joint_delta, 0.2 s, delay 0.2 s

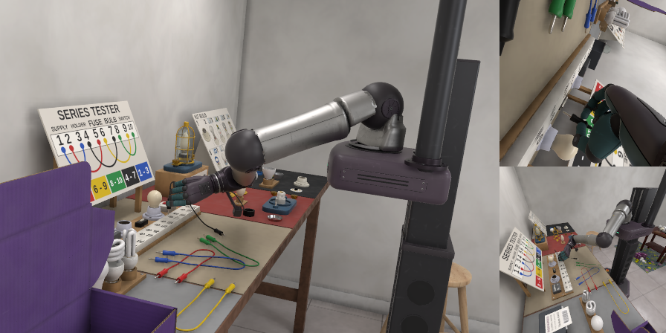R joints -33 111 -64 96 2 -103 -15, 618 -23 79, 93 -1 -36, 1 100 0, 1, tips 18 34 107, 18 57 109, 6 45 63, -10 43 56, -22 41 51. Torso joints 809. Base. Camera 14 1291 506, 26 -94 -21, -95 -29 9

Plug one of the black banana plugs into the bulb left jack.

R522509494489498489498499t501507497i501494497m500500500r500500500l500500500 B500500500
